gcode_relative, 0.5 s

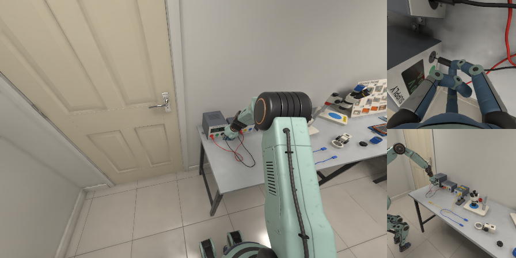R 593 -162 818, 33 6 -94, -90 33 -29, 12, tips 0 27 97, 7 3 146, -5 5 145. Base. Camera 54 192 1498, 70 -16 -70, -22 -98 0

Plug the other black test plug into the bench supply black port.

G91 G1 X5.1 Y0.0 Z0.5 A0.0 B0.0 C0.0 S0.0
